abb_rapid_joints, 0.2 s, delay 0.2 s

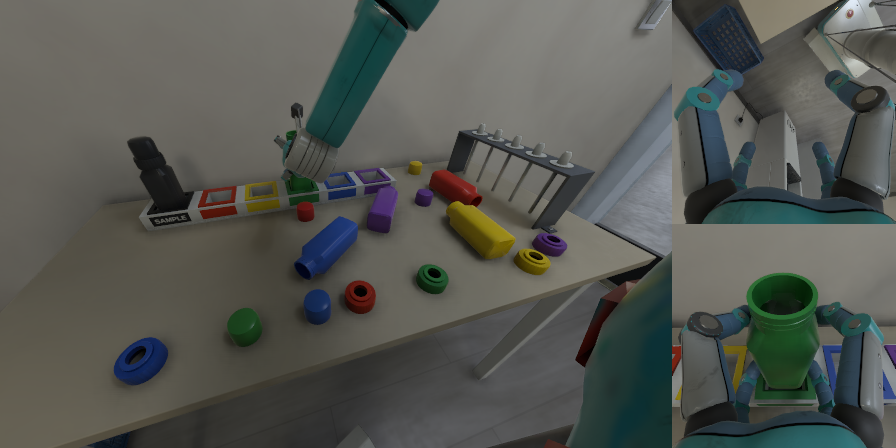R joints 87 31 -134 82 -163 66 103, 642 -292 124, 88 -31 -36, -48 -57 -66, 74, tips 0 -44 123, 43 0 123, 0 43 123, -43 0 123. L joints 94 89 -84 128 -73 83 -34, 350 327 326, -1 1 -100, 0 -100 -1, 100, tips 0 57 123, 57 0 123, 0 -57 123, -57 0 123. Torso joints 493. Base. Head -36 38. Camera 146 -51 339, 64 -46 -62, -59 -81 0
T_ROB_R: MoveAbsJ [87.2,30.9,-133.6,81.7,-163.2,65.6,102.8], vmax, fine, tool0;
T_ROB_R: g_MoveTo 74.1;
T_ROB_R: Set_thumb [0.0,-44.1,122.6];
T_ROB_R: Set_index [42.8,0.0,122.7];
T_ROB_R: Set_middle [0.0,43.5,122.8];
T_ROB_R: Set_ring [-43.4,0.0,122.8];
T_ROB_L: MoveAbsJ [94.4,89.4,-83.6,127.5,-73.3,83.5,-33.9], vmax, fine, tool0;
T_ROB_L: g_MoveTo 100.1;
T_ROB_L: Set_thumb [0.0,56.7,123.1];
T_ROB_L: Set_index [56.7,0.0,123.2];
T_ROB_L: Set_middle [0.0,-56.7,123.2];
T_ROB_L: Set_ring [-56.7,0.0,123.2];
Set_torso [493.0];
Set_base [0.0,0.0,0.0];
Set_head [-35.9,38.0];

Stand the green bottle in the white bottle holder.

T_ROB_R: MoveAbsJ [83.6,27.8,-134.9,76.4,-164.0,64.5,104.8], vmax, fine, tool0;
T_ROB_R: g_MoveTo 59.4;
T_ROB_R: Set_thumb [0.0,-25.8,118.9];
T_ROB_R: Set_index [15.8,-1.0,115.7];
T_ROB_R: Set_middle [-1.0,16.5,115.8];
T_ROB_R: Set_ring [-14.8,-1.0,114.8];
T_ROB_L: MoveAbsJ [94.3,89.3,-83.6,127.5,-73.4,83.4,-33.9], vmax, fine, tool0;
T_ROB_L: g_MoveTo 100.4;
T_ROB_L: Set_thumb [0.0,56.9,123.1];
T_ROB_L: Set_index [57.1,0.0,122.6];
T_ROB_L: Set_middle [0.0,-57.1,122.6];
T_ROB_L: Set_ring [-57.1,0.0,122.6];
Set_torso [493.8];
Set_head [-35.9,37.9];
